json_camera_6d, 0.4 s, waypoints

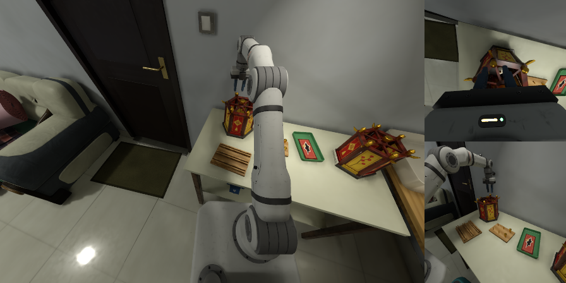R 156 -310 830, 0 61 79, 100 -1 0, 32. Base. Camera 706, 0 -62 -79
{"arm": {"position": [0.156, -0.310, 0.830], "rotation": [-0.009, -0.792, 0.610, 1.000, -0.008, 0.005], "gripper": 0.032}, "base": [0.000, 0.000, 0.000]}

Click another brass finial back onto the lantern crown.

{"arm": {"position": [0.253, -0.226, 0.765], "rotation": [-0.017, -0.788, 0.615, 1.000, -0.013, 0.011], "gripper": 0.032}, "base": [0.000, 0.000, 0.000]}
